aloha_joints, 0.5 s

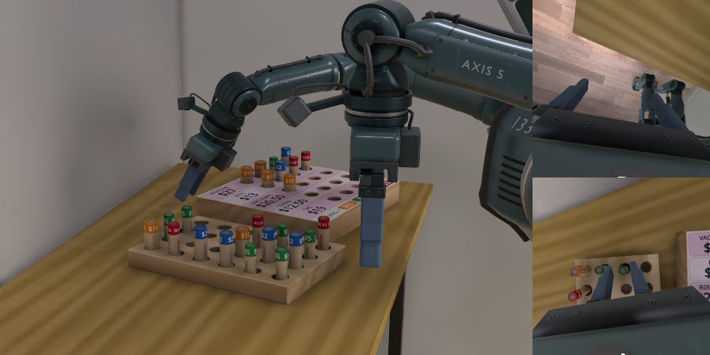R joints 103 26 -105 71 78 -71 -116, 659 -182 109, 47 -12 -88, -25 -97 0, 30. L joints 10 117 11 104 122 -102 18, 328 432 264, 0 0 -100, 0 -100 0, 110. Torso joints 259. Base. Camera 328 1312 583, 12 -95 -28, -99 -13 0
[0.168, 2.040, 0.187, 1.813, 2.122, -1.783, 0.307, 1.00, 1.796, 0.453, -1.838, 1.246, 1.367, -1.231, -2.032, 0.27, 0.259, 0.000, 0.000, 0.000]

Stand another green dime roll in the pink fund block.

[0.170, 2.039, 0.186, 1.814, 2.122, -1.784, 0.307, 1.00, 1.726, 0.452, -1.854, 1.247, 1.312, -1.175, -1.996, 0.27, 0.259, 0.000, 0.000, 0.000]
